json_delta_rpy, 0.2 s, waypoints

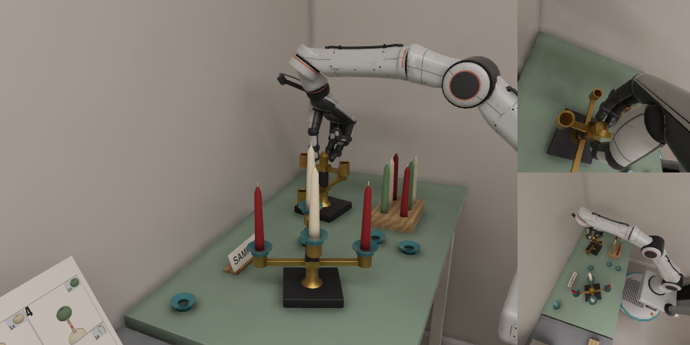R 740 -109 187, 5 18 -98, -29 -94 -19, 36, tips 21 38 176, 33 96 178, 9 95 178, -14 57 94, -30 55 84. Base. Camera 112 1088 627, 55 -76 -34, -82 -58 -3

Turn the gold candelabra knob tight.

{"arm": {"position": {"x": -0.3, "y": -5.1, "z": 4.1}, "rotation": {"roll": 0.3, "pitch": -0.3, "yaw": 15.5}, "grip": 0.15, "thumb": {"thumb_x": 1.0, "thumb_y": 13.0, "thumb_z": -3.0}, "index": {"index_x": 0.0, "index_y": -5.0, "index_z": -1.0}, "middle": {"middle_x": -1.0, "middle_y": -6.0, "middle_z": -2.0}, "ring": {"ring_x": 0.0, "ring_y": 0.0, "ring_z": -4.0}, "little": {"little_x": 1.0, "little_y": 1.0, "little_z": -4.0}}, "base": {"forward": -0.1, "left": -0.1, "turn_left": 0.0}}
